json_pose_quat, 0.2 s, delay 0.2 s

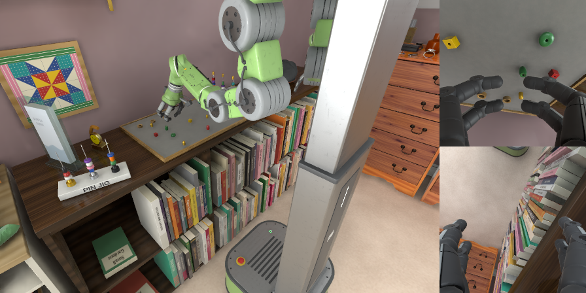R 252 -525 85, 0 -1 -100, 91 41 0, 126, tips 18 -74 147, 18 74 147, -18 74 147, -18 -74 147. L 567 161 71, 35 12 -93, -30 95 1, 25, tips 18 21 131, 18 -20 130, -18 -20 130, -18 20 130. Base. Camera -303 665 549, 61 -57 -55, -69 -72 -3
{"right": {"position": [0.252, -0.525, 0.085], "rotation": [0.001, 0.541, 0.841, -0.003], "gripper": 0.126, "thumb": [0.018, -0.074, 0.147], "index": [0.018, 0.074, 0.147], "middle": [-0.018, 0.074, 0.147], "ring": [-0.018, -0.074, 0.147]}, "left": {"position": [0.567, 0.161, 0.071], "rotation": [0.185, -0.149, 0.971, 0.033], "gripper": 0.025, "thumb": [0.018, 0.021, 0.131], "index": [0.018, -0.020, 0.130], "middle": [-0.018, -0.020, 0.130], "ring": [-0.018, 0.020, 0.130]}, "base": [0.000, 0.000, 0.000]}

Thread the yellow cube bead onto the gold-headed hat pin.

{"right": {"position": [0.252, -0.526, 0.085]}, "left": {"position": [0.573, 0.078, 0.052], "rotation": [0.186, -0.198, 0.962, 0.039], "gripper": 0.023, "thumb": [0.018, 0.020, 0.131], "index": [0.018, -0.019, 0.130], "middle": [-0.018, -0.019, 0.130], "ring": [-0.018, 0.020, 0.131]}}
